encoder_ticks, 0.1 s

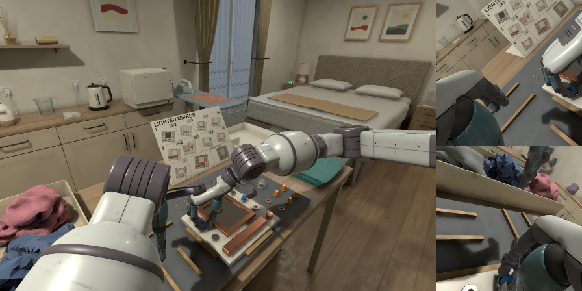R joints 90 31 -81 108 49 -57 32, 673 104 64, 5 4 -100, 65 76 7, 7, tips 21 42 153, 34 70 154, 10 69 154. L joints 61 61 -32 123 58 -77 27, 648 278 171, 0 0 -100, -94 34 0, 119, tips 21 12 152, 30 -128 154, 6 -128 154. Torso joints 476. Base. Camera 259 440 599, 65 -62 -44, -68 -73 2
3076,2398,1122,3279,2610,1399,2410,7,21,42,153,34,70,154,10,69,154,2741,2741,1686,3450,2713,1176,2352,119,21,12,152,30,-128,154,6,-128,154,476,0,0,2048

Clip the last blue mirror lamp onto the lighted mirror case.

3083,2398,1128,3284,2618,1391,2410,7,21,43,153,34,70,154,10,70,154,2740,2742,1687,3450,2713,1176,2352,119,22,12,152,30,-128,154,6,-128,154,477,0,0,2048
